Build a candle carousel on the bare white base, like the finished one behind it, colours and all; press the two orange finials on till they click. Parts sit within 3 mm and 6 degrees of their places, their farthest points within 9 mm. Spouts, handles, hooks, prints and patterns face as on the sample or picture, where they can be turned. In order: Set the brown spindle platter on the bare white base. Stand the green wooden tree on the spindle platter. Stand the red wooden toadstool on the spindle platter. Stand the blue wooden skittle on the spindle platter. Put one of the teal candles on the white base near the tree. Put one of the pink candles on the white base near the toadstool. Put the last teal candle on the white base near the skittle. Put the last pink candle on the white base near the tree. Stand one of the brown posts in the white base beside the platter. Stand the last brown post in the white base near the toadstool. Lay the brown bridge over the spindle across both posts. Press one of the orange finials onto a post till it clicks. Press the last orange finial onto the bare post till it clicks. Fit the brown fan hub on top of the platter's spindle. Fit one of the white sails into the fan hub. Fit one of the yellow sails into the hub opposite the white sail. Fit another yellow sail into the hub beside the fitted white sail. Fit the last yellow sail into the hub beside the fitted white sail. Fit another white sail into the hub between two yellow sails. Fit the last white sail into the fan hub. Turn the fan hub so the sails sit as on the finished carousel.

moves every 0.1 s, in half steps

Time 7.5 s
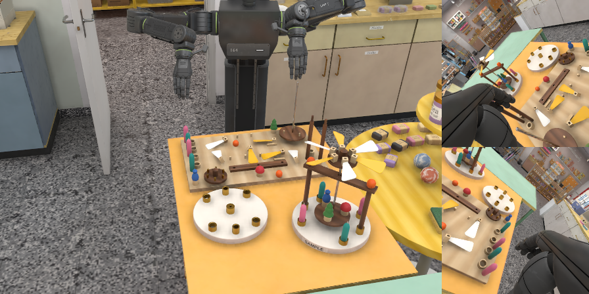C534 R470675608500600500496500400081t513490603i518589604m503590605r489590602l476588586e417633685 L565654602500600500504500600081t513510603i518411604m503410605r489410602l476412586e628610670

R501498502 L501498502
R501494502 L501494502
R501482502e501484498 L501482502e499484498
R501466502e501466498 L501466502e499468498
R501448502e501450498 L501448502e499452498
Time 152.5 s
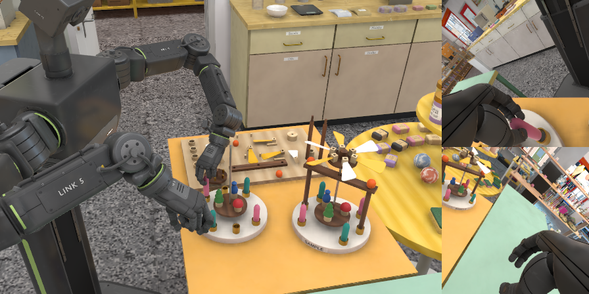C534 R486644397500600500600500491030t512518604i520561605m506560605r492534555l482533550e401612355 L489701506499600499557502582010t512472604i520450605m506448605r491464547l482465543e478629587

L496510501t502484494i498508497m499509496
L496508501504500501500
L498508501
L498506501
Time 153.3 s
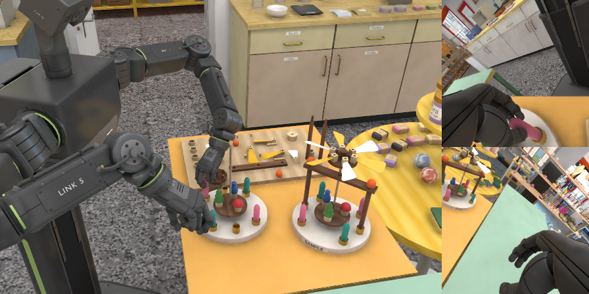C534 R486644397500600500600500491030t512518604i520561605m506560605r492534555l482533550e401612355 L489704506498600501557500582010t512471604i519449605m505448605r491464547l482465543e479630585

L499516502t502481493i499511496m500510496
L499518502t502479491i498512496m500511495
L499520502t502478491m500512495
L497522503
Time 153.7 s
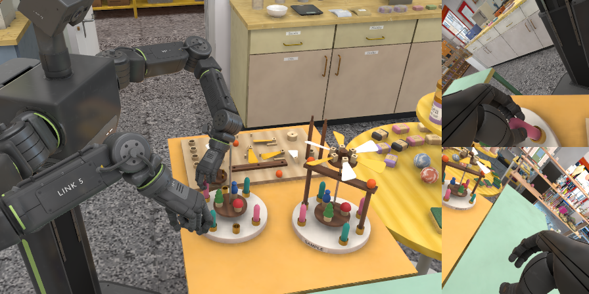C534 R485644397500600500600500491030t512518604i520561605m506560605r492534555l482533550e401612355 L489705506498600501557500582009t512471604i520451605m505448604r491464547l482465543e479631585

L497524503
L499524504
L499520504
hold
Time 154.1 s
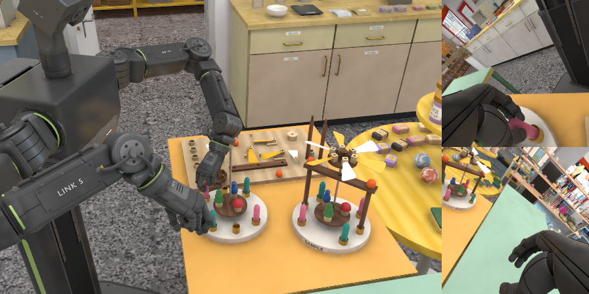C534 R485644397500600500600500491030t512518604i520561605m506560605r492534555l482533550e401612355 L489707506498600501557500582009t511471604i519451605m506448604r491464547l482465543e480632584

Lt504477490m499511495
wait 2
L499506504t502488496i499505498m500506498
L499500502t500501500i500501500m501500500
L499498502i500499500m501500500
Lt500502500i500499500m500499500
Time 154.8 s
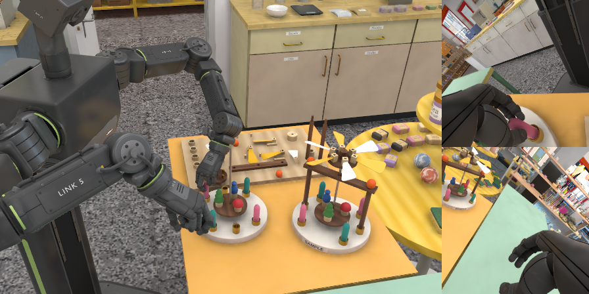C534 R486644396500600500600500491030t512518604i520561605m506560605r492534555l482533550e402612355 L489707506498600501557500582012t511473604i520450605m506447605r491464547l482465543e480632585

Lt500502500i500498500m500498500
Lt500502500i500497500m500497500
Lt501507500i500492500m500493500r500500502l500502502
Li500491500r500501503l500501502
